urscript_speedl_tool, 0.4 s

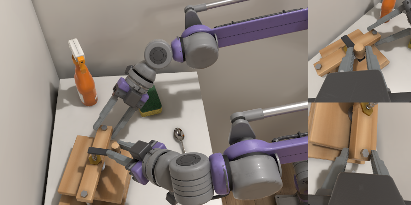R -127 750 466, -57 65 -51, -79 -59 14, 40. L -85 674 365, -62 57 54, 66 -1 75, 21. Camera 842, 0 81 59, 100 0 0

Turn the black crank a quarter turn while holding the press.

speedl(in_tool([0.001, 0.004, 0.004, -0.03, 0.00, 0.02]), a=5) # right
rq_move(158) # right
speedl(in_tool([-0.004, 0.002, -0.004, -0.02, 0.00, 0.01]), a=5) # left
rq_move(199) # left
